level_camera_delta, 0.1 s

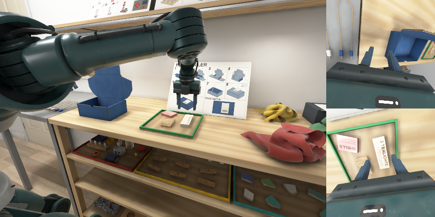R 103 236 680, 4 99 13, 94 0 -33, 60. L -545 182 922, 40 91 1, 85 -37 -39, 40. Base. Camera 321, -1 34 94, 100 3 0

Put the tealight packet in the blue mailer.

R501536499500502500500 L500500500 B500500500
